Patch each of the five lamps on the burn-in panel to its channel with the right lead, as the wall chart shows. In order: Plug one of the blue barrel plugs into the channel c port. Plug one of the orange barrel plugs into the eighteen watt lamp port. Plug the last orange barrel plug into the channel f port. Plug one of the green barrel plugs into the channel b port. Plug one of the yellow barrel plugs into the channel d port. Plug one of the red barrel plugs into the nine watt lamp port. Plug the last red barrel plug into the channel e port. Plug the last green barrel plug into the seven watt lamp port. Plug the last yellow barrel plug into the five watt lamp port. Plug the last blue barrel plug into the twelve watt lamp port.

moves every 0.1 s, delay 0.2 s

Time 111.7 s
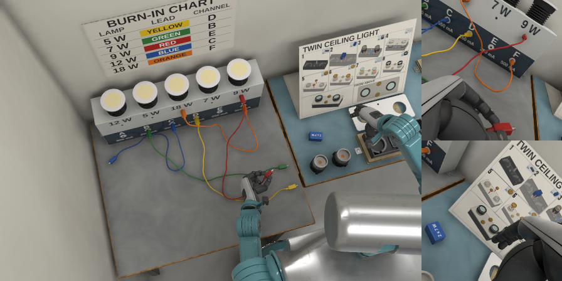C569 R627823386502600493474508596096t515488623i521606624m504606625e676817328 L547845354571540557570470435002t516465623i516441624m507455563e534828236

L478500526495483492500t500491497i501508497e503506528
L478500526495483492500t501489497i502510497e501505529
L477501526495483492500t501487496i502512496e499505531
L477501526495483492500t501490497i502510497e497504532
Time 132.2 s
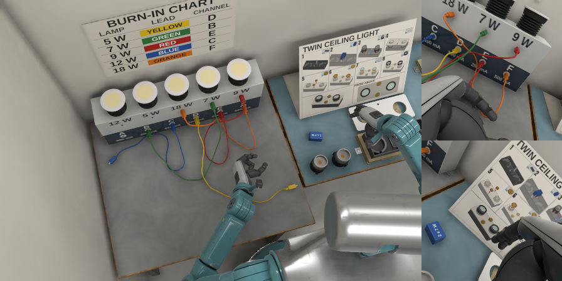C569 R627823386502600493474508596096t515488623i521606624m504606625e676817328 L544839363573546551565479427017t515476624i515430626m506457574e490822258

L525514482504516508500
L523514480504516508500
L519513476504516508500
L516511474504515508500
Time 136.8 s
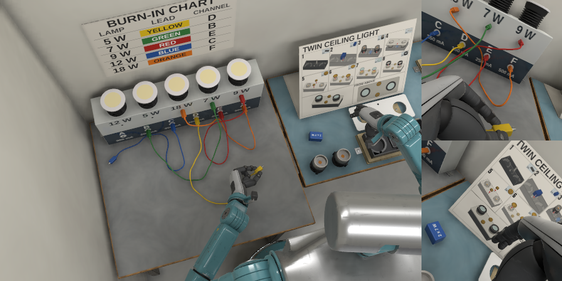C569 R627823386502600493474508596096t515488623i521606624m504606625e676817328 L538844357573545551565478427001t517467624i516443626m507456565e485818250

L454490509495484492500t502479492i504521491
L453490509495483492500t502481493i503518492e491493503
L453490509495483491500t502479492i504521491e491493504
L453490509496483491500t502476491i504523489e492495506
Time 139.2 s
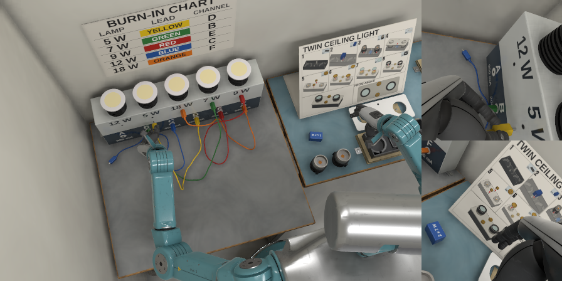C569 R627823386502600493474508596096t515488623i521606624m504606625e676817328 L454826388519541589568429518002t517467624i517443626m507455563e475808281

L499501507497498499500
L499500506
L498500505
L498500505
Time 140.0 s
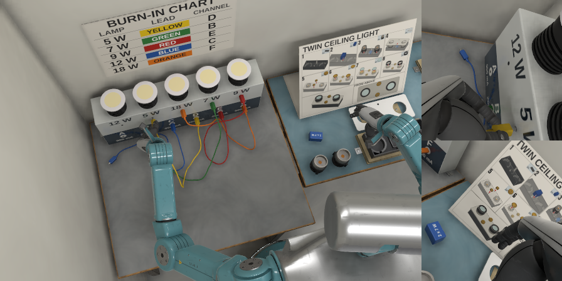C569 R627823386502600493474508596096t515488623i521606624m504606625e676817328 L453826392517544588567429523002t517467624i517444626m507455563e476807287

L500500502t502481494i503519492
Lt503479493i504522491
Lt504477491i505524489
Lt504475490i505526488
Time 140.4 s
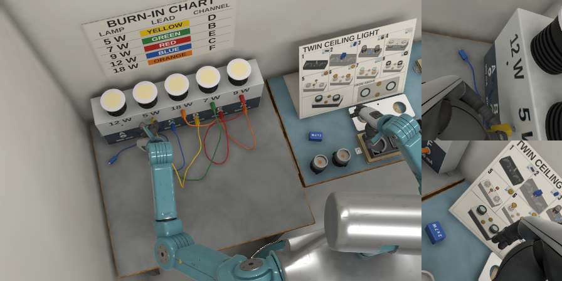C569 R627823386502600493474508596096t515488623i521606624m504606625e676817328 L453826392517544588567429523002t516466624i516443626m507455563e476807287

hold
hold
hold
L500500502
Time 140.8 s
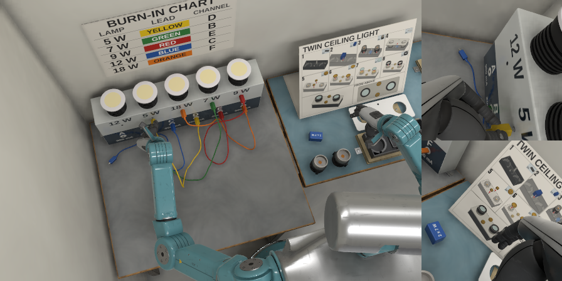C569 R627823386502600493474508596096t515488623i521606624m504606625e676817328 L453826392517544588567429523001t516466624i516443626m507455563e476807287

L500499504
L501499506
L501498508
L501498508
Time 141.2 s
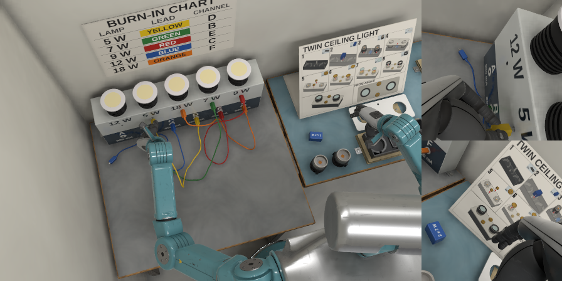C569 R627823386502600493474508596096t515488623i521606624m504606625e676817328 L453826392517544588567429523001t516466624i516443626m507455563e476807288

L501499508
L501499507
L500499507
L499500507
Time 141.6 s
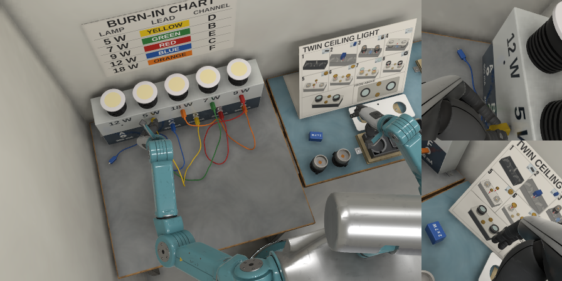C569 R627823386502600493474507596096t515488623i521606624m504606625e676817328 L453826394517545588567430523001t516465624i516443626m507455563e477806289

hold
L500502505
L501501502
L500500500
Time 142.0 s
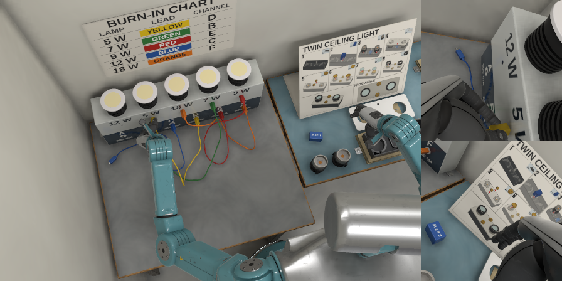C569 R627823386502600493474508596096t515488623i521606624m504606625e676817328 L453826395517545588567430523001t516465624i516443626m507455563e477806290

hold
hold
Lt503481493i504521491
L500500502t501494498i501507498
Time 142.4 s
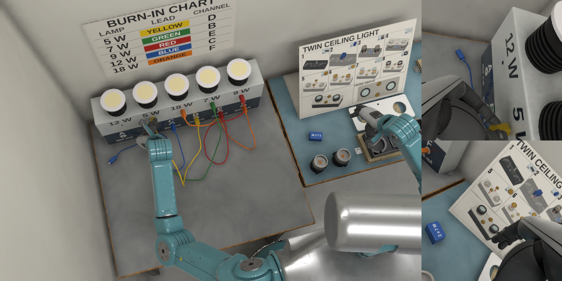C569 R627823386502600493474508596096t515488623i521606624m504606625e676817328 L453826394517544588567429523001t516466624i516443626m507455563e477806289

Lt500501500i500499500
L500500500t500501500i500499500
L499495490500501500500t500502500i500498500e493497489
L498490479499502502500t500502500i500498500
L498489478497507506500t500505500i499494499m500500502
L499491484495512509500t500510500i500489499
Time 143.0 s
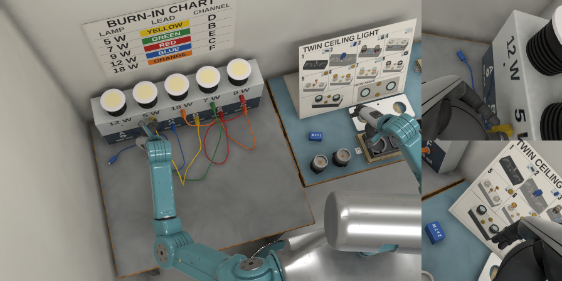C569 R627823386502600493474508596096t515488623i521606624m504606625e676817328 L452825392517544588568430522005t516468624i516440626m507455563e476806288

L499493488495514511500t499507500i499491499m500501507
L500493488495514512500m500501504
L500493487494514512500m500500506
L500494488494514512500m500500502
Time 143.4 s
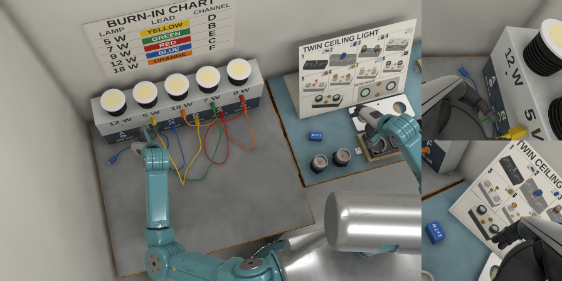C569 R627823386502600493474508596096t515488623i521606624m504606625e676817328 L452821384524553581580441514017t515476624i515431625m507456567e470803280

L498496489495515512500m500500502
L494498489495515512500m500500502
L491500491494514512500
L489502493494514512500m500500502
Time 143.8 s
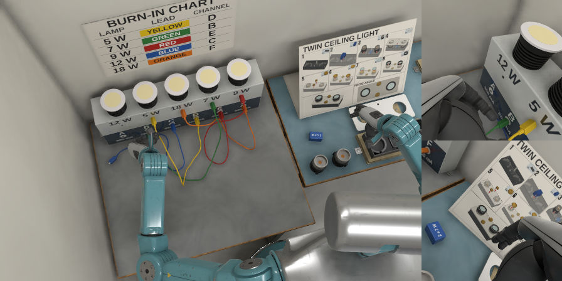C569 R627823386502600493474508596096t515488623i521606624m504606625e676817328 L452819379530564571591458499018t515477624i515430625m507456571e466798275

L488503496495514511500m499500502
L488504497495514511500
L487505497495514512500m500500502
L488506498495514512500m500500501
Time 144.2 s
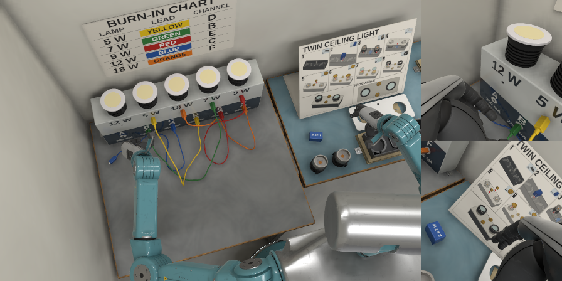C569 R627823386502600493474508596096t515488623i521606624m504606625e676817328 L447821376531574559595474483018t515477624i515430625m506457573e462794271

L488505499495514512500
L488506500495514512500
L488506499495514512500
L488506499494513512500
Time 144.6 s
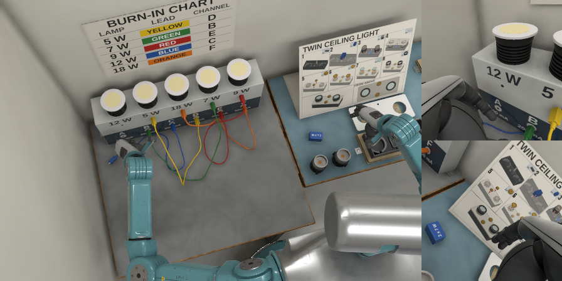C569 R627823386502600493474508596096t515488623i521606624m504606625e676817328 L442823375528584547593489464018t515477624i515430625m506457574e461791271

L488505499494513512500
L489506500495514512500
L489506500495514512500
L489507499495514512500
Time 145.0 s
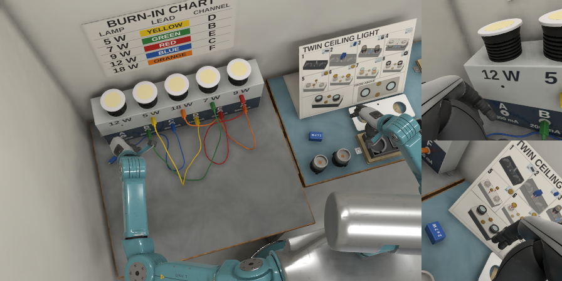C569 R627823386502600493474508596096t515488623i521606624m504606625e676817328 L436826374521592534584501446018t515477624i515430625m506457574e460789272

L489507499495514512500
L489506499495514512500
L489506499494514512500
L489506499494514512500
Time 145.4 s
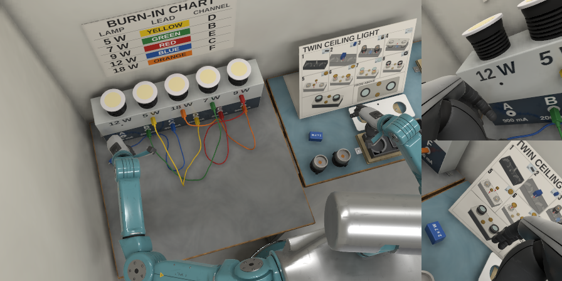C569 R627823386502600493474508596096t515488623i521606624m504606625e676817328 L431829374510596524570510429018t515477624i515430625m506457574e459787273

L489507499495514512500
L489507499495514512500
L489507499495514512500
L490507499495514512500
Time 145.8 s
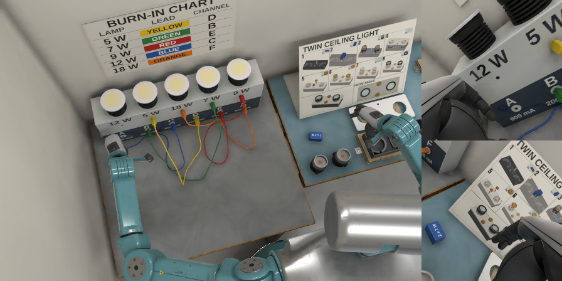C569 R627823386502600493474508596096t515488623i521606624m504606625e676817328 L426832373497599516551515416018t515477624i515430625m506457574e459786275

L490507499495514512500
L490507499494514512500
L489508499494514512500
L489508498495514512500
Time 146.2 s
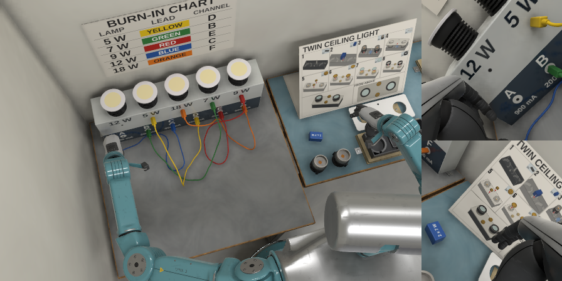C569 R627823386502600493474508596096t515488623i521606624m504606625e676817328 L421835372482598511530516406018t515477624i515430625m506457574e459786276

L490509498495514512500
L491509498495514512500
L492510499494514512500
L492510499494514512500
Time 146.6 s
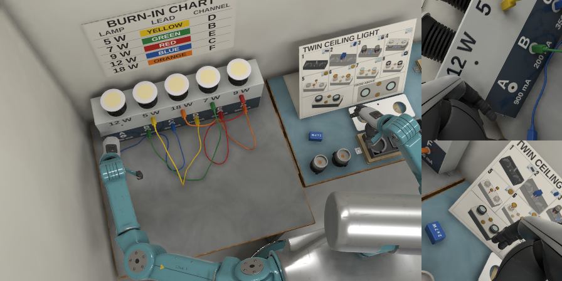C569 R627823386502600493474508596096t515488623i521606624m504606625e676817328 L416839372466594509507512401018t515477624i515430625m506457574e460786278

L493512499495514512500
L494514499495513511500
L495518499496509508500
L496520501498505504500
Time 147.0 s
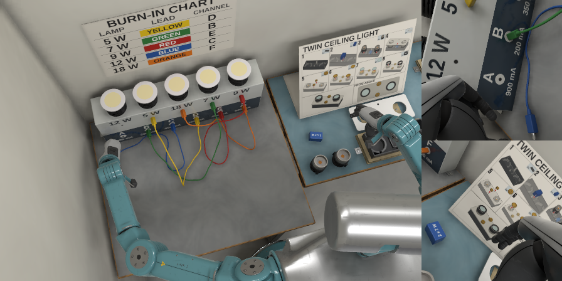C569 R627823386502600493474508596096t515488623i521606624m504606625e676817328 L412843371452587510485503401018t515477624i515430625m506457574e460786280

L499515501
hold
hold
hold
